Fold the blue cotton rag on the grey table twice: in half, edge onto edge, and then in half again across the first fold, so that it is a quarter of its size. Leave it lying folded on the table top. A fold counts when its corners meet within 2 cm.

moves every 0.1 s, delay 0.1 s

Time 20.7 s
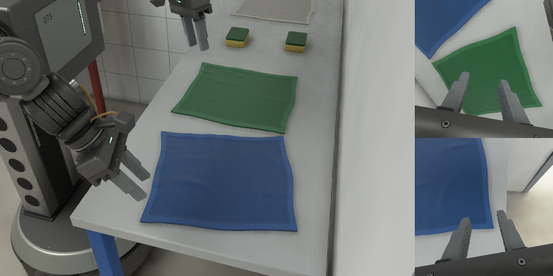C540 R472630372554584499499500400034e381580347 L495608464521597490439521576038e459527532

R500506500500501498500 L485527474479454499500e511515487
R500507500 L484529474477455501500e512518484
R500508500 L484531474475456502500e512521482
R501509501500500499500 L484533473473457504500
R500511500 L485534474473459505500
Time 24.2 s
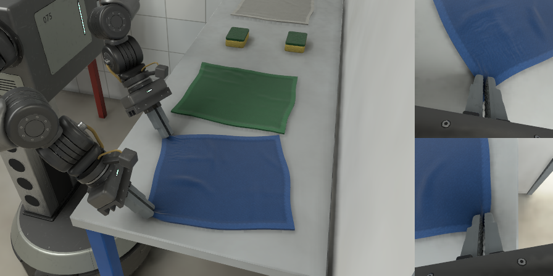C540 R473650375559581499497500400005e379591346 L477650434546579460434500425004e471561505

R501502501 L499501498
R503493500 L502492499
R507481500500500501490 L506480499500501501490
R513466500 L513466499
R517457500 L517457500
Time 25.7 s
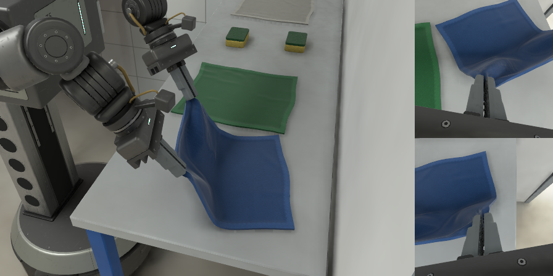C540 R489622374557582498498499400004e395574352 L493621432545579460434500425004e472547517

R514498500500499500500 L511498502501499500500
R528497499 L523498502
R539504499500498499500 L532505503500498500500
R543514499500498499500 L535514504500498500500
R539520499 L532521504
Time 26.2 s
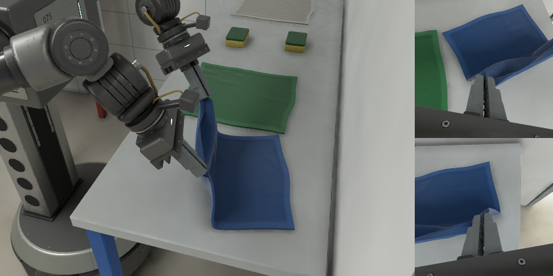C540 R501622374557582500500500400004e403573354 L502622433546580461435500424004e474549518

R532522498500499499500 L527523502500499500500
R519515499 L516516501
hold
R500500500
R499499500500500500500
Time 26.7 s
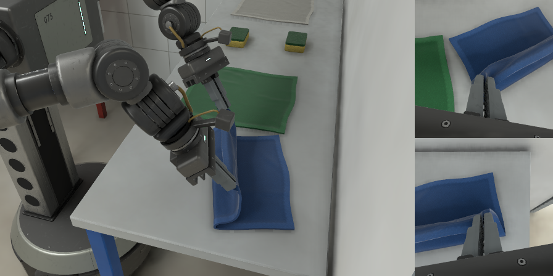C540 R512629373558581501501500400004e413576357 L511629433546580462436500423004e479556519

hold
hold
R514506500 L514506500e501503499
R526512499e523501512 L527513500
R534524500 L535525501
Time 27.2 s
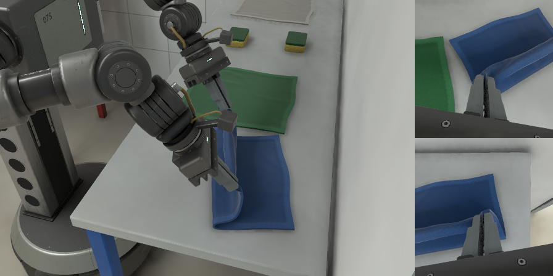C540 R514630373558582501501501400004e414577358 L514630433547580462436500423004e479556518

R532533499 L533533501
R525536499 L526535500
R518532499 L519532500
R513522499 L514523501
R510511500499500500500 L511513501
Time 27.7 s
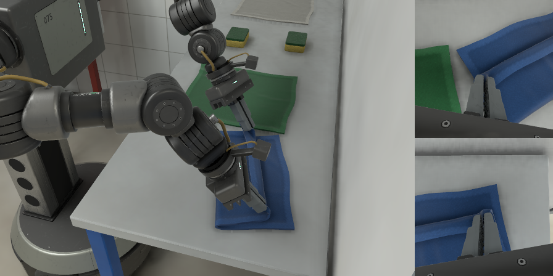C540 R527646373558582501501501400004e426583363 L527645433546580462436500423004e485568517

R508504500 L509505501500499499500
R507501500500500500526 L507502501500499499526
R507501500 L506500500
R507500500 L508499500500500500500
R509498501 L509498500
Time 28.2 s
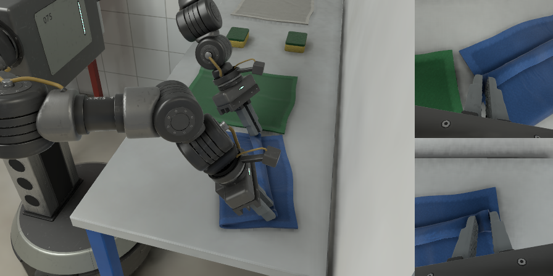C540 R532648372558582501501500400027e430585366 L531647433547579462437501423014e486572516

R511494500500500500508 L511494501
R510484500 L510483507
R508476498501501500500 L508470514500501499500
R504473498502501499500 L503463526
R500477498502501499500 L499463536499501499500
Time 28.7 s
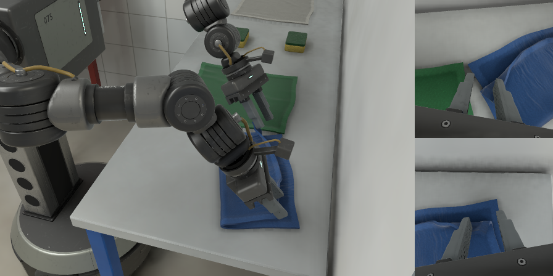C540 R536641372557582501500501400038e434582370 L536640436547579462436501423030e486569519

R496484496502501499500 L497467543499501498500
R495489495503501499500 L495471546499502498500e504469551
R494494495503501499500 L493476548
R493496496503501498500 L492478550500502499500
R492499496503501498500 L491481550500502499500
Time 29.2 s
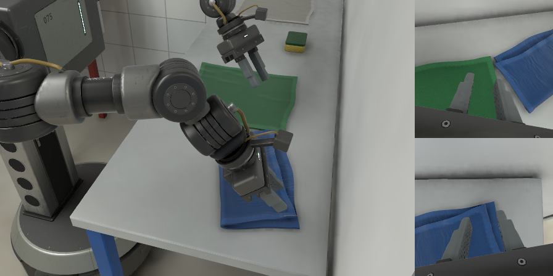C540 R534635370559581504499506400038e432580368 L534625458549577459434501425030e489554542

R491501496503501499500 L491483551499501498500
R491504496503501499500 L491486551499501499500
R490507495503501499500 L491489552499501499500e494490555
R490511495503501499500 L490494552500502499500e492494555
R491513496503501499500 L490499550500502499500e492499552
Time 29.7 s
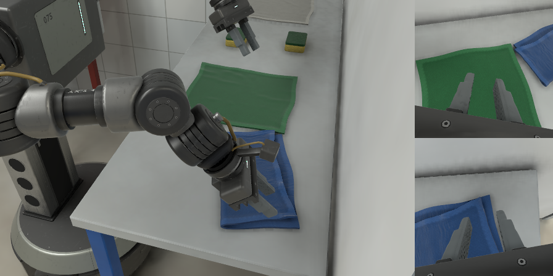C540 R530637368561579507497511401038e426582363 L529617483550575457433502426030e488547569

R493516497502501499500 L492506544500501499500
R495517497502501499500 L495510534
R497512498 L498509519
hold
hold
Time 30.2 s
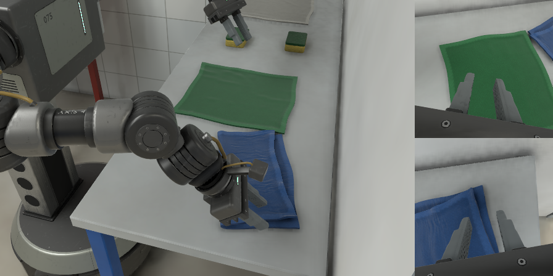C540 R527643366562578509496514401038e422587360 L527620500550574456432503427030e486549588

L499500500
hold
R501497509500500500496
R504493524
R507490540499499501500
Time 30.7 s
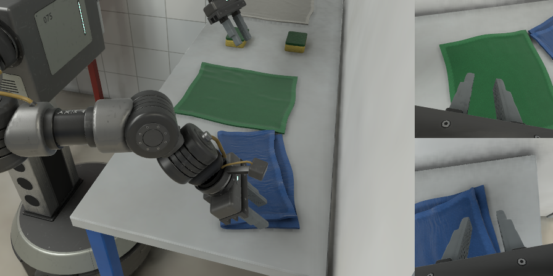C540 R527643368562578509496514401037e422587360 L526620499550574456432503427030e486549589

R509489550e518486515
R510490556499500502500e522486519
R509493557
R510496558499500501500
R510499557499499501500
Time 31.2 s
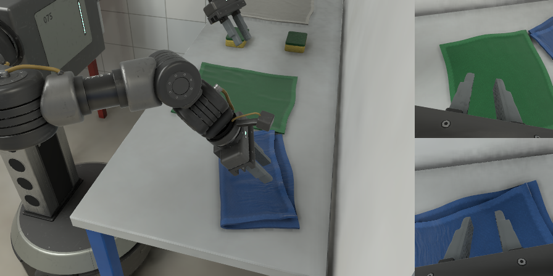C540 R532638394561579508496513401034e431582367 L526620500550574456432503427030e486549588

R510500559
R509502558499499501500
R509504557499500501500
R510507555
R509511550500500501500e524500533
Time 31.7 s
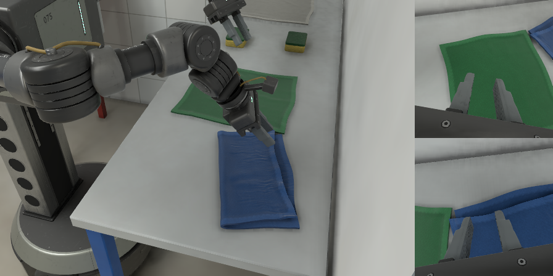C540 R537639422559580507497511401034e444580381 L526620500550574456432503427030e486549588

R507514541500499501500
R504511527
R501506513
R500501503500500500500
hold
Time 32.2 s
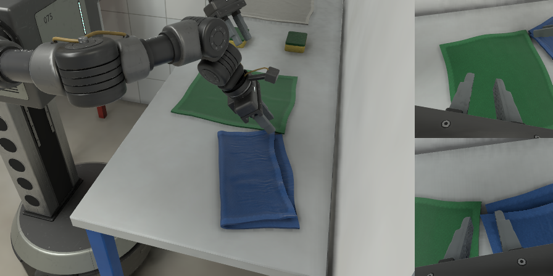C540 R540644437558581507497511401034e453581392 L527620500550574456432503427030e486549588

hold
R500501500
R501506500
R501511501
R500513501
R500511501
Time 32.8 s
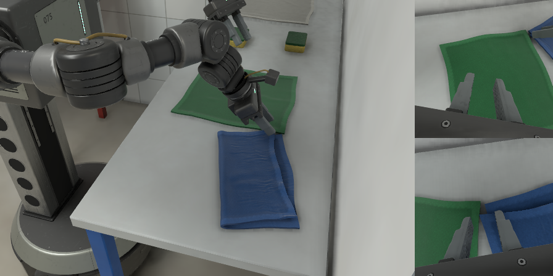C540 R540646437558581507497511401034e453582392 L526620500550574456432503427030e486549589

R500507500
R500505500
R500504500
R500504500
hold
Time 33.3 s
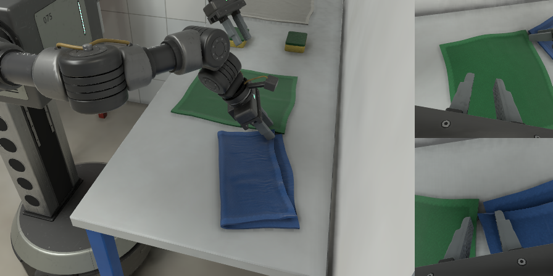C540 R540649437559581507497511401034e454584392 L526620500550574456432503427030e486549589

hold
R500504497502500501489
R500504494503500501478
R500504492503500501500
R500504493503500500476
R500504494503500500500
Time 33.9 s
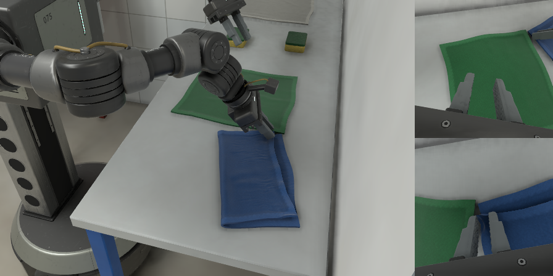C540 R540649435558581509497513401012e453585390 L526620500550574456432503427030e486549588

R499504495503500500500
R499504497502500501500
R500503498
R501498497499500501500
R502493496498500501500
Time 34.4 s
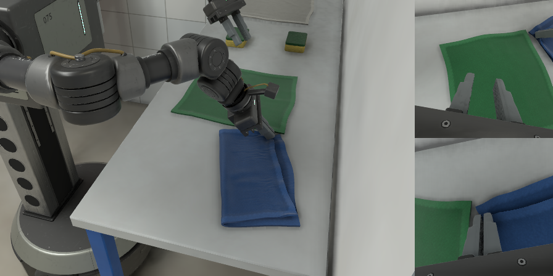C540 R540649434559580512497517401003e451586388 L526620500550574456432503427030e486549589

R505487495497500500500
R507483494496500500500
R506485494495500500500
R505489494495500500500
R503494496
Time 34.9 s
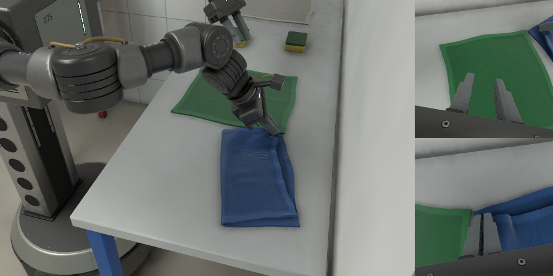C540 R542644431558581508497511401003e452582390 L526620499550574456432503427030e486549588

R502498498
hold
hold
hold
R501507500
R502514500501500500500
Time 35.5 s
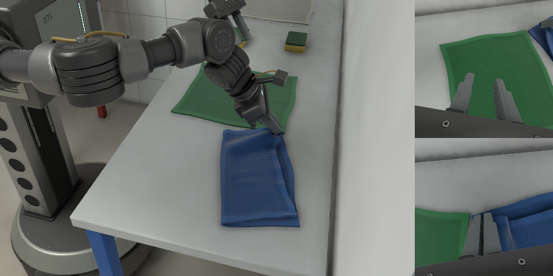C540 R543643430558581505497509400003e452581392 L526620500550574456432503427030e486549589

R502517500502500500500
R501514500502500500514
R500508503
R500503505500500500525
R500500508
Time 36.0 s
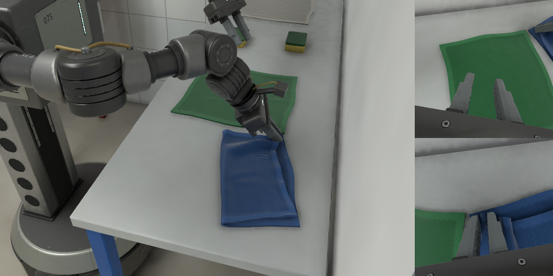C540 R544649430558581507497511401016e453585391 L527620499550574456432503427030e486549589

R500500507
R500499506
R500496502500500500508
R498486494
R495476483
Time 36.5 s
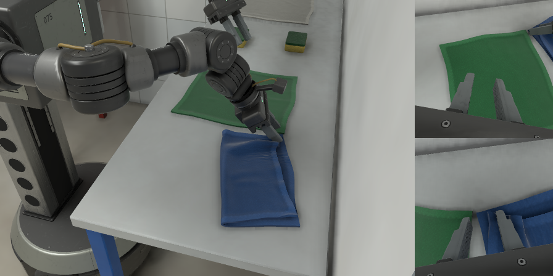C540 R544648433558581507497510401039e454585393 L526620500550574456432503427030e486549589

R491472467501501499500
R488476455
R486484446501500499500
R486489444501500499500e470496465
R486494443e468499466
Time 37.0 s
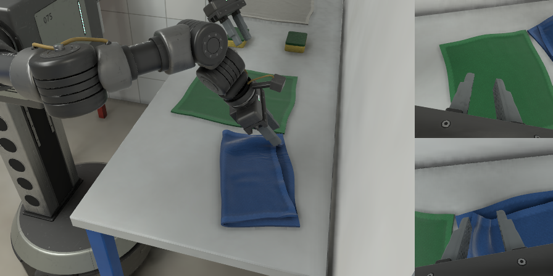C540 R539637417559580507497511401039e445580382 L526620500550574456432503427030e486549589

R485497443501501499500e469501469
R485501443501500498500
R485503442
R486507444500500499500
R486511445500501499500
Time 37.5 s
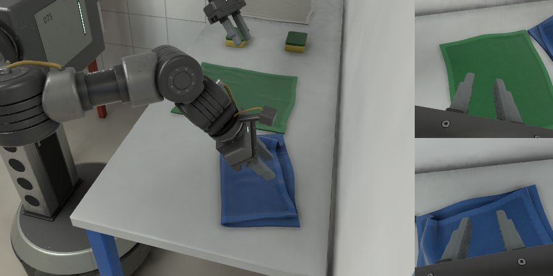C540 R532637389561579508497513401039e430581367 L526620500550574456432503427030e486549589

R488515455
R491516464
R495512480
R498505492
hold
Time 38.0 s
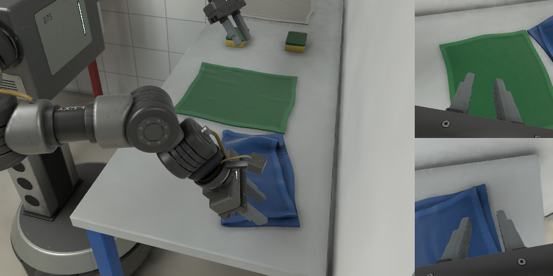C540 R526643368562578508496513401039e422586360 L526620499550574456432503427030e486549589

hold
hold
R500500500501500500500 L512501497499501499500
L524503493498501498500
L533505491497500497500
